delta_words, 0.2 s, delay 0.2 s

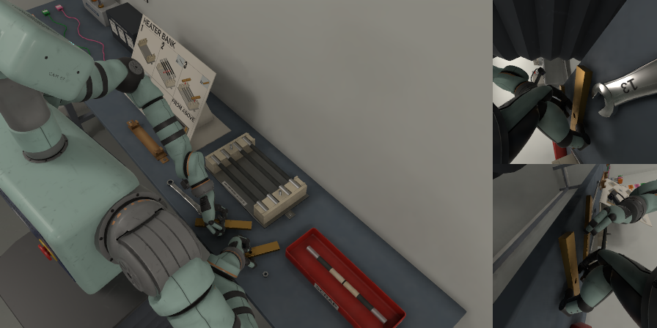R 2 1009 524, 62 77 17, -28 0 96, 19, tips 13 17 90, 14 60 91, 5 37 62. L -70 1009 613, 64 77 -5, 8 0 100, 16, tips 14 -19 90, 14 -59 90, 5 -36 61. Base. Camera 1011, -1 77 64, 100 1 0

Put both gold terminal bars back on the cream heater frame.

R down 3 tipaway 0t501502500i500499501m500500501 L left 1 down 2 tipaway 0 open 3t501500501i500499501m500500502 B500500500
